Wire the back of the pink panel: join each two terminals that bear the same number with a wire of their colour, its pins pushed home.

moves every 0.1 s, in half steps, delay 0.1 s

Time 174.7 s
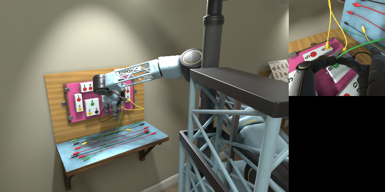C517 R463599542524558578451576458000t500487656i530607671m500510659r470607670e557533458

R489502512i500499500r500492505
R485504513i500496502r500493504
R485508513i500495502
R487512514
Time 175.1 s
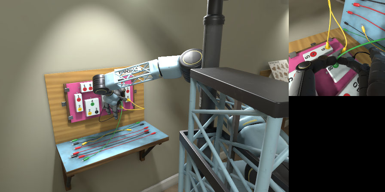C517 R463599542524558578451577458000t500487656i530603673m500510659r470598675e557534458

R493512517i500496502
R496512519i500495502r500499500
R498506521
R500500522
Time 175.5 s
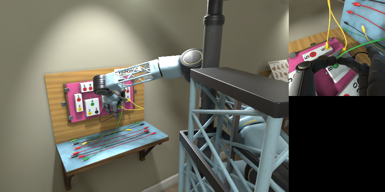C517 R463600542523558578451576458000t500487656i530596676m500510658r470596676e557533458

R499496520m500477486r500498500
R496492519
R491492516
R487494513
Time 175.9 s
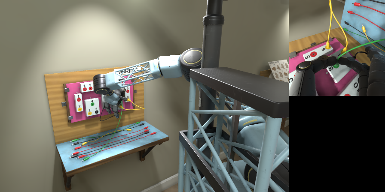C517 R463599542523558578451576458000t500488655i530595676m500512658r470594676e558533458

R490500510
R494504509
R497506509
hold
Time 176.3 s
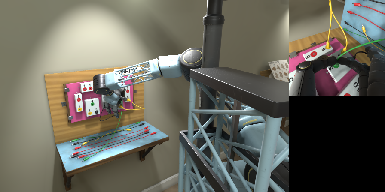C517 R463599542524558578451577458000t500488656i530595676m500511658r470594676e557532458

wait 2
Rt500510494i500503499m500479488r500503499
R497504507t500500499i500514493m500492495r500512494
R498502501t500489502i500521488m500508501r500522488e480516502
R501498497t500485504i500516490m500515502r500521487
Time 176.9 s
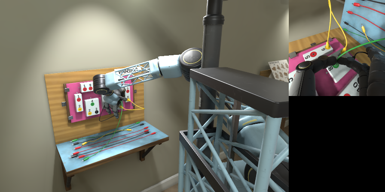C517 R463599542524558578451576458001t500487656i530599674m500511658r470598674e557532458

R504492485t500484504i500516489m500516502r500516489
R510484469t500490501i500512490m500510501r500511491
R518474451498500501500t500497499m500503500
R524468443496496501500e521466485
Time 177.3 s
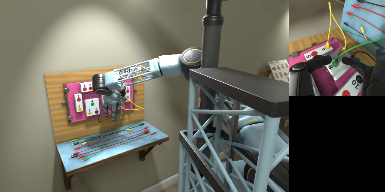C517 R463598539524558578451576458030t500472659i530620661m500526660r470620660e558531457

R530468431491490504500e541460486
R535470425487486506500r500501499e557454485
R538476418484480509500e571454483
R537484416480476509500e580462486
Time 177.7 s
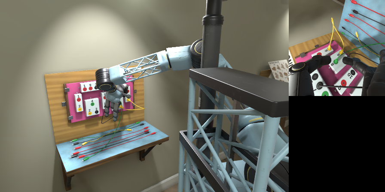C517 R468591525518562576452573451031t500472658i530624657m500526660r470624657e569521454

R534496418477472509500e581474490
R525502424475470510500e577486496
R513512428475470513500e567502505
R502520433475470513500e556518515
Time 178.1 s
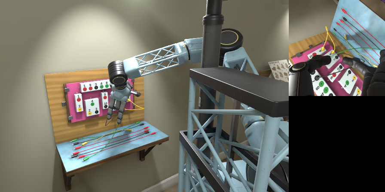C517 R473590508500573568459562433030t500472658i530625657m500526660r470625657e589514451

R487530436475470513500e539532524
R474538438476470511500e524546535
R462546441476470511500
R450554442475468513500
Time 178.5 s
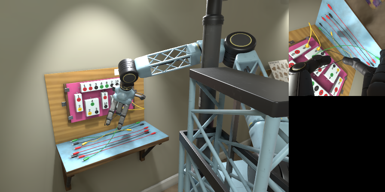C517 R470595495481582554470547417030t500472658i530625657m500526660r470625657e601519454

R441560446475468513500e479576551
R433564449475468513500e467586554
R428566452476470511500e457594554
R425566455477470513500e450598551
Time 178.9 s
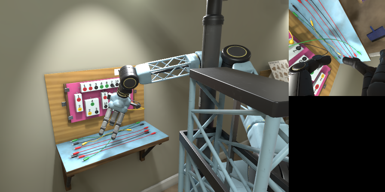C517 R458606483465587534486531406030t500472658i530625657m500526660r470625657e600532463

R423568456477468513500e445602547
R423568458476468514500e440608544
R422566461477470513500e436610537
R426564466479472512500e434612531
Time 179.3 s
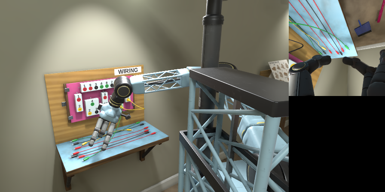C517 R442619473453588511505515401030t500472658i530625657m500526660r470625657e593552473

R435554469481476511500e437598521
R447544476484480509500e446578513
R465530485490486507500e456554506
R479520490493492505500e463538503
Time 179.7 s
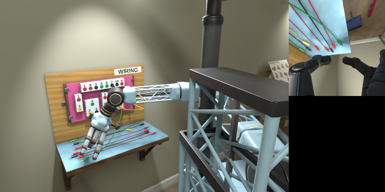C517 R428631467447584490522502402030t500472658i530625657m500526660r470625657e583571478

R492510496
hold
hold
hold
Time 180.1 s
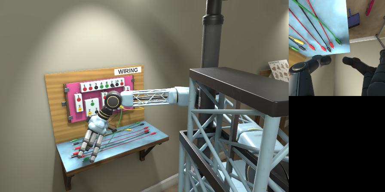C517 R425633465446583486525500403030t500472658i530625657m500526660r470625657e580576478

R502510499
R501522497
R498544497
R497560495e477532501
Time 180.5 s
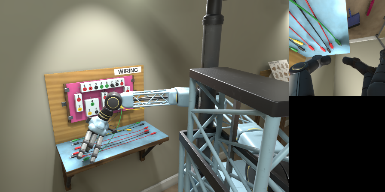C517 R425635465446583486525500403030t500472658i530625657m500526660r470625657e580577478

R497564495500502500500e480538502
R499556496
R501544497
R502534499
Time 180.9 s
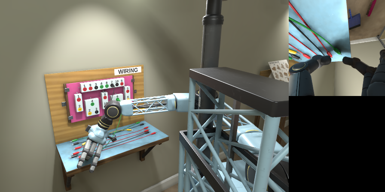C517 R424647464446583486524500403030t500472658i530625657m500526660r470625657e579583479

R503520501
R503512501
hold
R502504499
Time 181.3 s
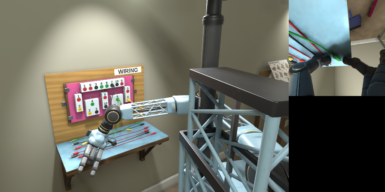C517 R424652464446583487524500403030t500472658i530625657m500526660r470625657e579584479

hold
hold
hold
R499504503t500503500m500497500
R496504505t500504500m500495500
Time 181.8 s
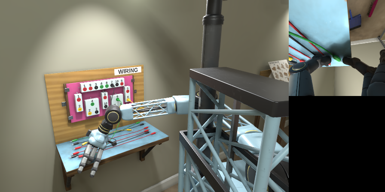C517 R424652464446583487524500403030t500472658i530625657m500526660r470625657e579584479

hold
Rt500503501m500496501
R500502500m500496501
Rt500503500m500495500
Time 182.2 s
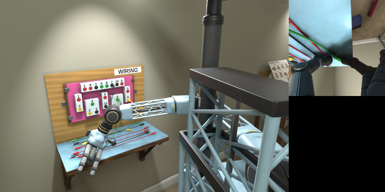C517 R423652465446583487524500403022t500476657i530625657m500521660r470625657e578584479

Rt500503500m500495500
Rt500504500m500495500
Rm500495500
Rt500504500m500495500
